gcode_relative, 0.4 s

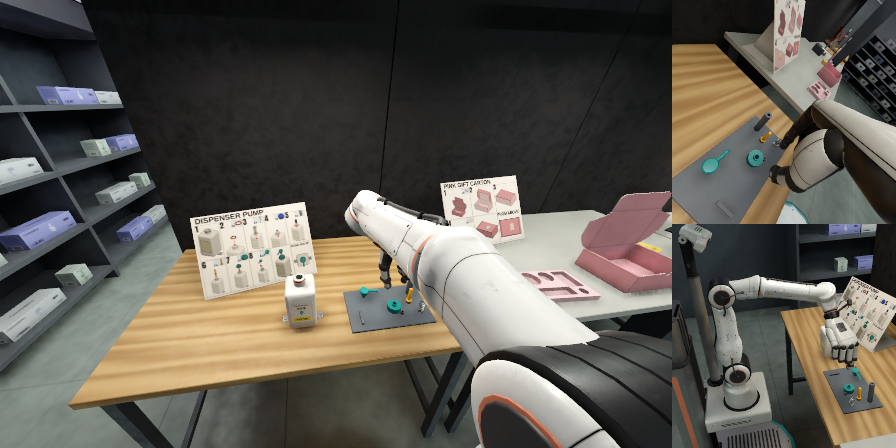R 510 -113 899, 0 1 -100, 23 -97 -1, 20, tips 21 36 177, 22 94 178, 9 62 105, -14 57 94, -30 55 84. Base. Camera 31 143 1374, 87 -13 -48, -14 -99 0

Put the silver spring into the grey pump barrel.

G91 G1 X-8.9 Y-77.2 Z-35.8 A0.2 B-0.1 C0.7 S13.7
M100 (thumb) 0.1 5.2 -0.7
M100 (index) 0.2 -3.9 -0.5
M100 (middle) 0.1 -0.3 -2.7
M100 (ring) -0.5 0.1 -3.0
M100 (little) 0.0 1.6 -2.0
